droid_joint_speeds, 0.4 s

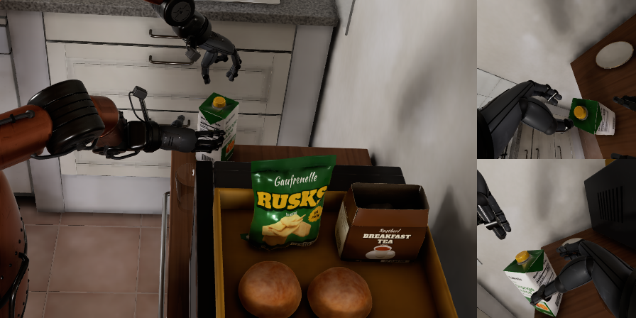R joints -31 92 17 76 24 -64 35, 528 306 1030, 50 80 -35, 85 -53 1, 81, tips 13 -10 103, 18 89 104, 3 90 105, -11 90 102. L joints -6 37 -34 98 9 5 -7, 563 365 1121, 1 -1 -100, -93 -38 0, 40, tips 12 -13 105, 20 -65 105, 5 -66 105, -8 -34 56. Torso joints 293. Camera 463 -847 2019, 10 73 -68, 99 -5 9

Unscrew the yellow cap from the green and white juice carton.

[-0.02, 0.07, 0.01, -0.13, 0.02, 0.04, -0.01, 0.00, 0.000, 0.000, 0.000, 0.000, 0.000, 0.000, 0.000, 0.000, 0.000, 0.000, 0.000, 0.000, 0.01, 0.00, 0.00, -0.01, 0.00, 0.00, 0.00, 0.51, 0.000, 0.000, 0.000, 0.000, 0.000, 0.000, 0.000, 0.000, 0.000, 0.000, 0.000, 0.000, 0.000]
